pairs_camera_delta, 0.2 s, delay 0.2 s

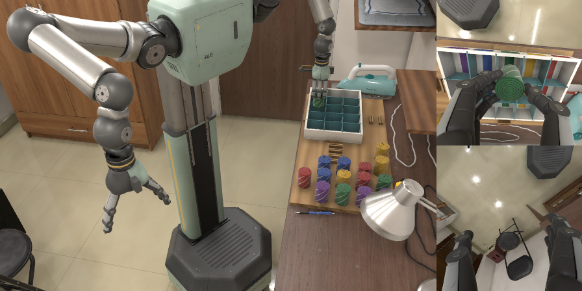R -196 153 954, 7 78 62, 76 -44 47, 126, tips 0 -75 145, 23 74 147, 0 74 147, -23 74 147. L 461 -241 1833, 8 78 62, 24 -62 75, 44, tips 0 32 145, 23 -20 146, 0 -30 146, -23 -19 146. Base. Camera 1880, -7 -79 -61

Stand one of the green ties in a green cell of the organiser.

R: position x=+0 y=+0 z=+0 | L: position x=+2 y=+33 z=+23 grip=-15 thumb thumb_x=+0 thumb_y=-16 thumb_z=-4 index index_x=+0 index_y=+9 index_z=-3 middle middle_x=+0 middle_y=+8 middle_z=-2 ring ring_x=+0 ring_y=+8 ring_z=-3 | base forward=+0 left=+0 turn_left=+0.0
